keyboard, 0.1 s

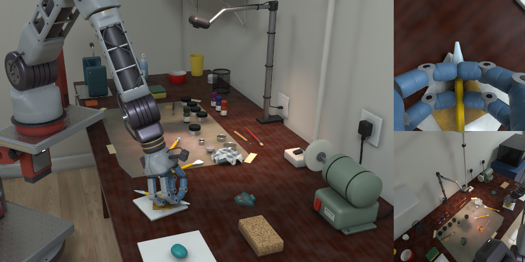R -59 629 984, 31 94 -15, -42 0 -91, 0, tips 18 -8 130, 18 5 130, -18 10 131, -18 -11 131. Base. Camera 648, 0 40 92, 100 0 0

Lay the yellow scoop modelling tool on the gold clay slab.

-
